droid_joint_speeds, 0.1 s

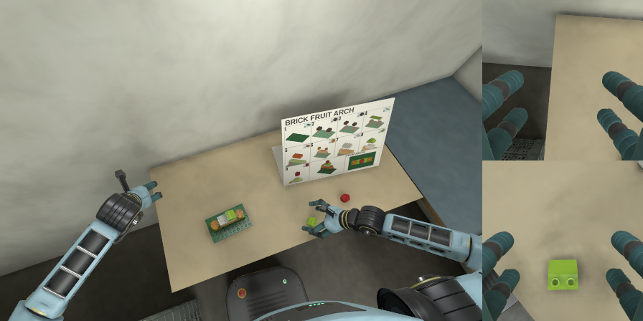R joints -19 77 -26 129 -127 31 -98, 338 -207 835, 34 47 -82, 81 -59 0, 79, tips 19 -48 131, 19 48 131, -19 48 131, -19 -48 131. L joints 67 78 -72 121 -122 70 -34, 510 336 1009, 51 9 -85, 16 -99 0, 63, tips 19 40 131, 19 -40 131, -19 -40 131, -19 40 131. Torso joints 746. Base. Camera 205 72 1708, 44 -8 -89, -24 -97 -3

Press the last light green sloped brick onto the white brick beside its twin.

[0.00, 0.00, 0.00, 0.00, 0.01, 0.00, -0.01, 0.29, 0.000, 0.000, 0.000, 0.000, 0.000, 0.000, 0.000, 0.000, 0.000, 0.000, 0.000, 0.000, -0.02, 0.15, 0.03, -0.10, 0.19, -0.31, -0.50, 0.43, 0.000, 0.000, 0.000, 0.000, 0.000, 0.000, 0.000, 0.000, 0.000, 0.000, 0.000, 0.000, 0.000, 0.000, 0.000, 0.00]
